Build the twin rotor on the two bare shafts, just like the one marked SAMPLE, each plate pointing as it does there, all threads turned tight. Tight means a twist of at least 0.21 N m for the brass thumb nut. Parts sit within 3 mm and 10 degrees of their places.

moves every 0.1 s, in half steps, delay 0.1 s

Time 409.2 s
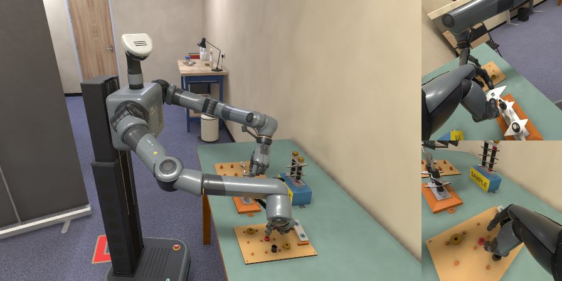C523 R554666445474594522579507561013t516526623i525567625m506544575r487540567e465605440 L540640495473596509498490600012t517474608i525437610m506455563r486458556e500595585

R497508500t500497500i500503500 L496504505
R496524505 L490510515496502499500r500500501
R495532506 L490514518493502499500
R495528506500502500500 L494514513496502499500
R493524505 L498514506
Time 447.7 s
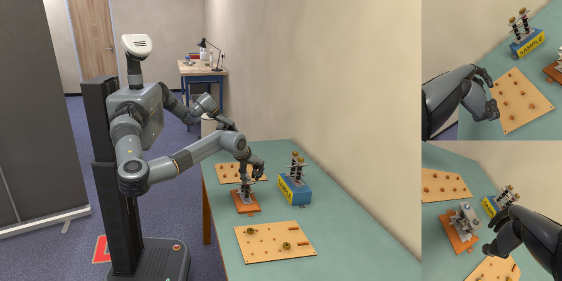C523 R537638485502600501575498566040t517518624i526575625m506575625r487540567e440597423 L518631571500600500401500485015t517475608i526431609m506456575r487460567e466627641

R503524456500464500500
R502526457500464500500
R500528459499464502500
R500530459499464502500
R501532462500464503500
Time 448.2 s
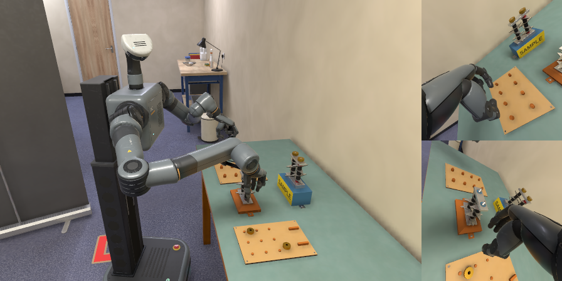C523 R537645473501600501548499588040t517518624i526575625m506575625r487540567e442599424 L518631571500600500401500485015t517475608i526431609m506456575r487460567e466627641

R501534464500464500500
R501534464500464500500
R499536463499464502500
R500536466499464502500
R500540469499464502500
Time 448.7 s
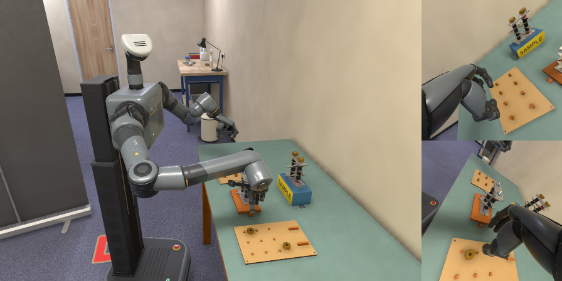C523 R538655463500600501515499599040t517518624i526575625m506575625r487540567e449603428 L518631571500600500401500485015t517475608i526431609m506456575r487460567e466627641

R502542473500464500500
R501542477500466500500
R500536484499472502500
R499528492497478500500
R500516497497488500500
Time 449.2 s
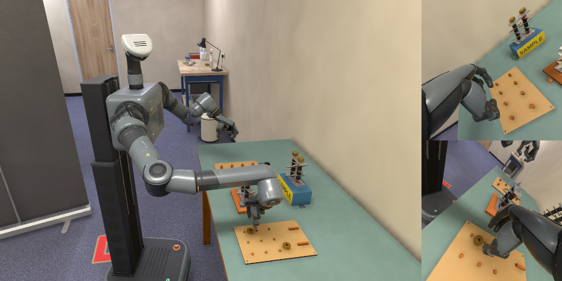C523 R538665457500600501488499599040t517518624i526575625m506575625r487540567e457606434 L519631571500600500401500485015t517475608i526431609m506456575r487460567e466627641

R498506499500496500500
hold
hold
R493512499t500501500
R484524500497500500500i500499500m500499500
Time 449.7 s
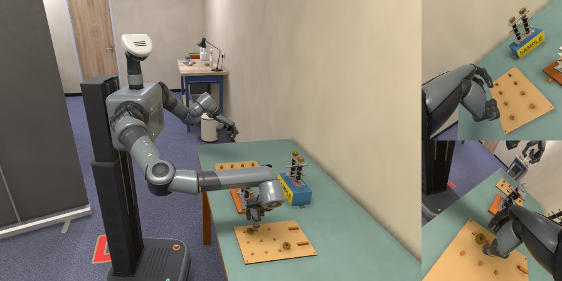C523 R538668457500600501485499599040t517519624i526575625m506575625r487540567e458607435 L518631571500600500401500485015t517475608i526431609m506456575r487460567e466627641

R484528497
R491526498
R496524499
R497522500e502500501
R499514502
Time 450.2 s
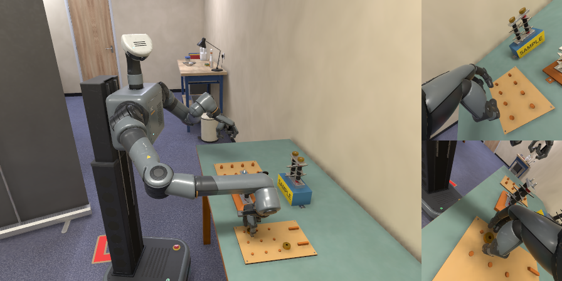C523 R535675457500600500484500599039t517519624i526574625m506574625r487540567e457608435 L518631571500600500401500485015t517475608i526431609m506456575r487460567e466627641

hold
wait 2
R500502500t500505500i500495500m500495500
hold
R500502500t500505500i500495500m500495500
Rt500505500i500495500m500495500
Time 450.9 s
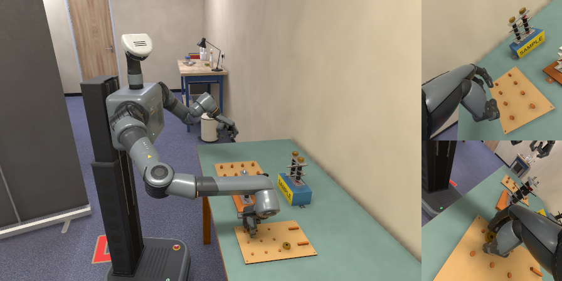C523 R535675457500600500485500599030t517523624i526570625m506570625r487540567e457608435 L518631571500600500401500485015t517475608i526431609m506456575r487460567e466627642

Rt500505500i500495500m500495500
Rt500505500i500495500m500495500
Rt500499500i500495500m500499500
Rt500499500i500495500
Rt500505499i500499500m500497499
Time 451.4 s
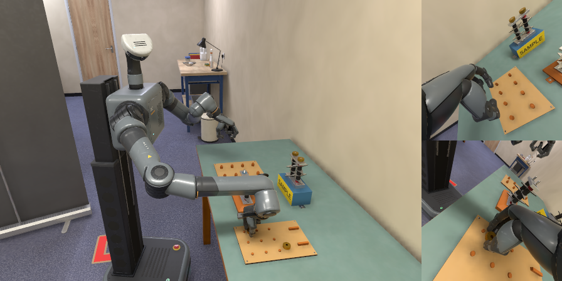C523 R535676457500600500484500599023t517526624i525564625m506566625r487540567e457608435 L518631571500600500401500485015t517475608i526431609m506456575r487460567e466627642

R500498500t501512497i500498499m500495498r500500498
R500484500t501511498i500499499r500500497
R500468500t501510498i500497499
R500452500t501510498i500496499m500494498r500500497
R500448500r500500497
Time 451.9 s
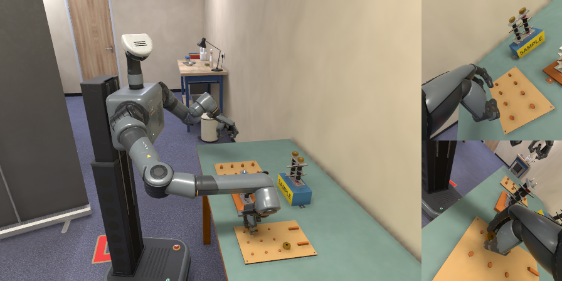C523 R535671457500600499485501599020t517528624i525564625m506566625r487540564e456606434 L519631571500600500401500485015t517475608i526431609m506456575r487460567e466627642

R502466501
R500488500r500500497
hold
R500500500t500510497r500500497
R500498503t500511497i500495498m500493497r500501498
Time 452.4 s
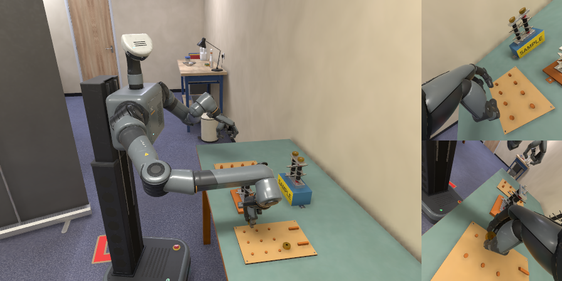C523 R536665457500600499485500599020t517528624i525563625m506566625r487540560e456605433 L519631571500600500401500485015t517475608i526431609m506456575r487460567e466627642

R499484514501490498500r500501498
R498468527501478498500t501511497
R501454537500470500500t501512497i500496499r500501499
R500448544500466503500
R500446547502464501500m500493498r500501499
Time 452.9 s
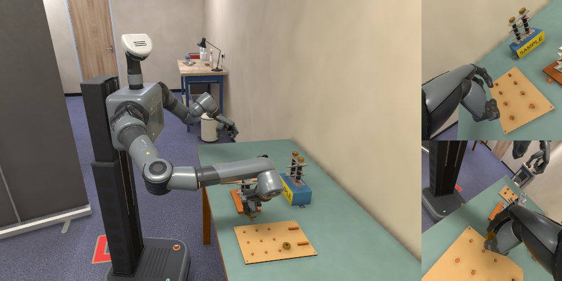C523 R535657463501600500467500595020t517528623i525563624m506566624r487542557e460603434 L518631571500600500401500485015t517475608i526431609m506456575r487460567e466627641

R500446547502462501500t501513497i500495499r500501499
R499446548500462500500
R499450551500464500500m500492497e534470515
R500454557502464501500e534458515
R500458560502464501500e539454519
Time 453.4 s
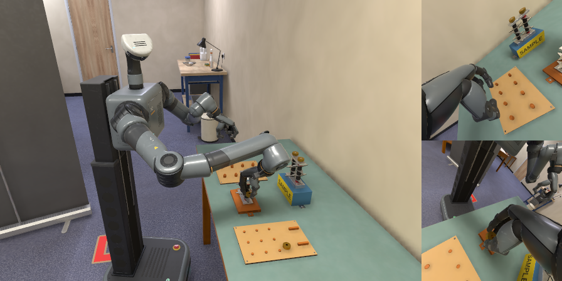C523 R535643476501600500437500577019t517529624i525563624m506566625r486543556e469596439 L518631571500600500401500485015t517475608i526431609m506456575r487460567e466627641

R500464562500462500500e538454523
R499470564500462500500e537458528
R498474568502464501500e537460533
R498482568502464501500e541458539
R500488570500464500500e537462543
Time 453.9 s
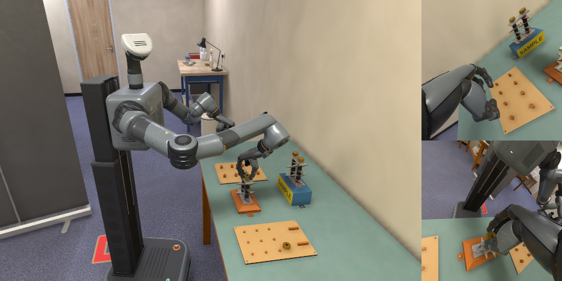C523 R534635494500600500413500550019t517529624i525563624m506566625r486543556e479584447 L518631571500600500401500485015t517475608i526431609m506456575r487460567e466627642

R500494572500464500500e536462548
R498500571501464498500e536464553 Le500500500
R498506568502464501500e532470555
R498506558502470501500e526482550
R497508544501476498500e518492538
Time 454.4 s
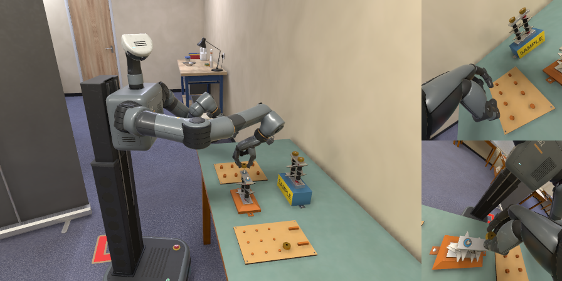C523 R533635513499600500402499518019t517529624i525563624m506566625r486543556e488576462 L518631571500600500401500485015t517475608i526431609m506456575r487460567e466627642

R499504523e509494523
R501500506500496500500 Le499496502
R501498498500500500500e500500500
R500498500
hold
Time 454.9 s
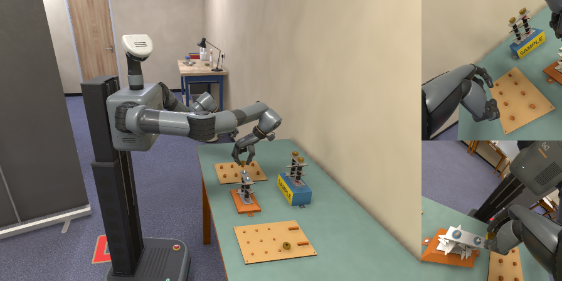C523 R533636517500600500400500510019t517529624i525563624m506566625r486543556e490575465 L519631571500600500401500485015t517475608i526431609m506456575r487460567e466626642

R501500498
R503506490
R507514479
R504516480
R501516486
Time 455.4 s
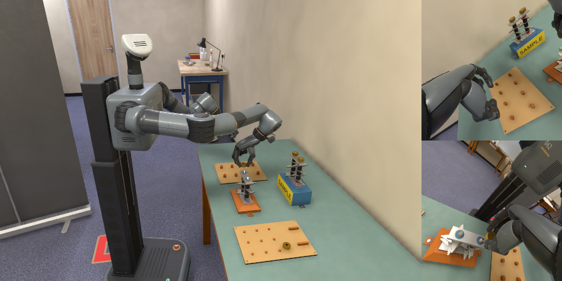C523 R534638514500600500400500510019t517529624i525563624m506566625r486543556e489577464 L518631571500600500401500485015t517475608i526431609m506456575r487460567e466626642

R502514494498498499500
R501512498
R500510500
hold
hold
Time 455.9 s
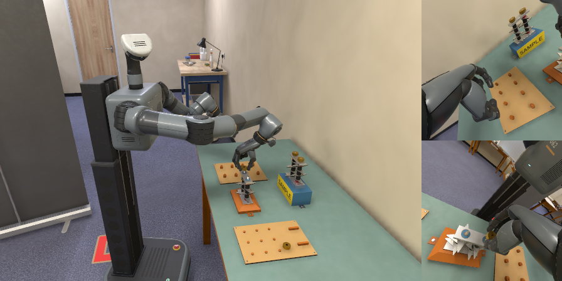C523 R534640513500600500400501509019t517529624i525563624m506566625r486543556e489577464 L518631571500600500401500485015t517475608i526431609m506456575r487460567e466626642

R498500506
R494492511
R491488514
R490484512
R494488508
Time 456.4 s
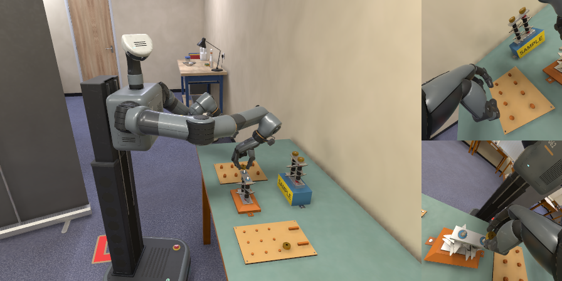C523 R532638515500600500400500509019t517529624i525563624m506566625r486543556e489577463 L519631571500600500401500485015t517475608i526431609m506456575r487460567e466626642

hold
hold
hold
R509506489
R515510479502502501500
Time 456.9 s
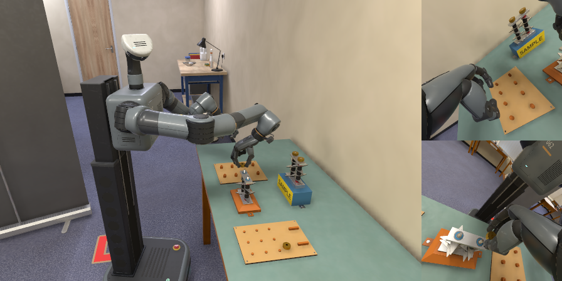C523 R532638516500600500400500509019t517529624i525563624m506566625r486543556e489577464 L519631571500600500401500485015t517475608i526431609m506456575r487460567e466626642

R511514483
R505516494
R500512500
hold
hold
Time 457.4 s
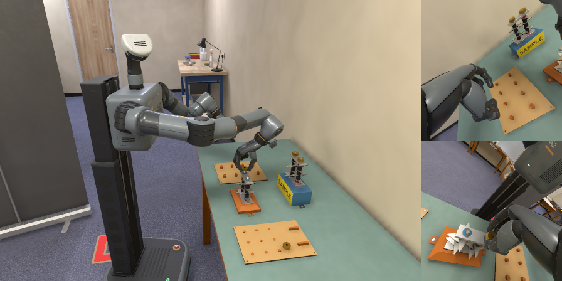C523 R534641513500600500400500510019t517529624i525563624m506566625r486543556e489578464 L519631571500600500401500485015t517475608i526431609m506456575r487460567e466626642

hold
R500506500e500494500
R500512500
R500508500
hold
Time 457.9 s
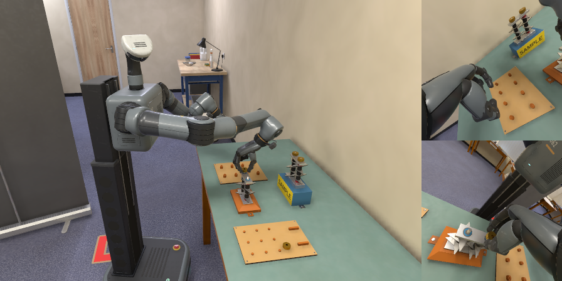C523 R534642513499600500400499510019t517529624i525563624m506565624r486543556e489578464 L519631571500600500401500485015t517475608i526431609m506456575r487460567e466627642

hold
R500502500498542499500
R499500502498584499500
R498500499500598500500e464492431
R500500500501600498500 Le496496499
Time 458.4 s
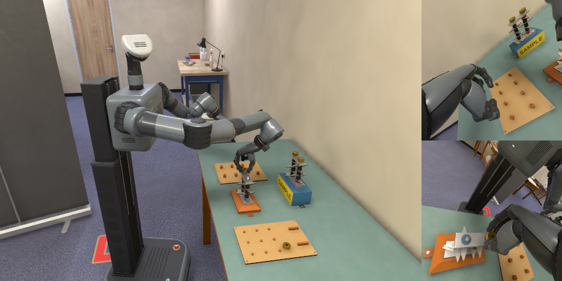C523 R534642513500600500417500556019t517529624i525562624m506566624r486543556e485578455 L518631571500600500401500485015t517475608i526431609m506456575r487460567e466626642

R500500500501602498500
R500500500500602500500e443480427
R503500500500602500500
R503498500501600498500
R503498497501590498500e451462459
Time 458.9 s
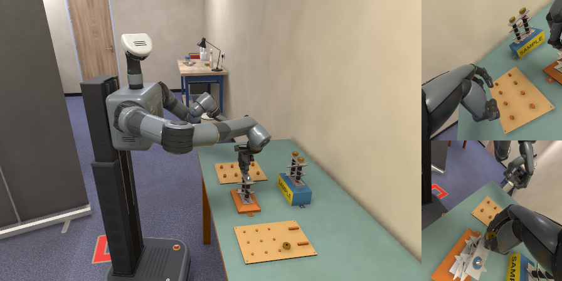C523 R534642515500600499497501600019t517529624i525563624m506566624r486543556e470572437 L518631571500600500401500485015t517475608i526431609m506456575r487460567e466627642

R503498497500580497500e462444477
R504500498500574497500
R504500498501570498500
R503500497501566498500e479502485
R501500496498564499500e483528483
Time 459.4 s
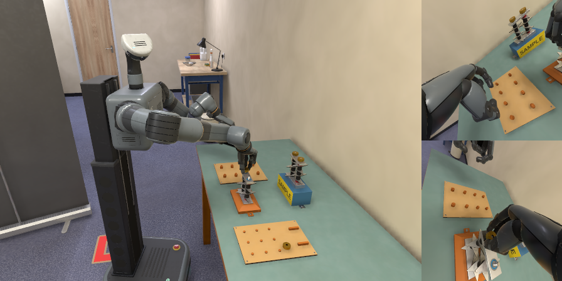C523 R534642515500600500561500579019t517529624i525563624m506566625r486543556e463563432 L518631571500600500401500485015t517475608i526431609m506456575r487460567e466627642

R501502496498570499500
R503502497500578497500t500512496m500491497
R504502498500588497500
R505502497500596497500
R505502497498600499500e552528538
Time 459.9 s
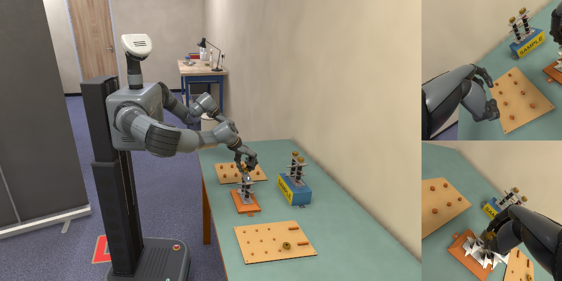C523 R534642516500600500599500515019t517528623i525562624m506565624r486543556e465574433 L518631571500600500401500485015t517475608i526431609m506456575r487460567e466627641

R505500497498600499500
R503500497498600499500
R501502498500600500500e562528569
R501502498499600502500e558516574
R500500497499600502500e554488576
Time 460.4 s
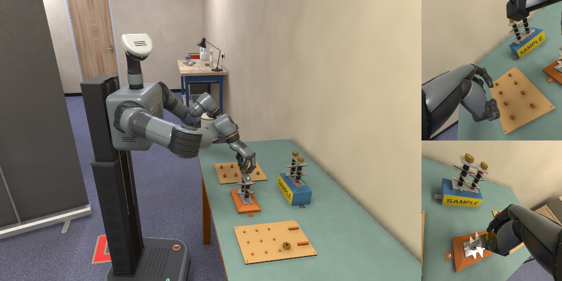C523 R535642515500600501569501428019t517527623i525562624m506565624r486543556e481580449 L518631571500600500401500485015t517475608i526431609m506456575r487460567e466627642

R500498497498572499500e539470556
R500496497498532499500
hold
R498498499500500500500
hold
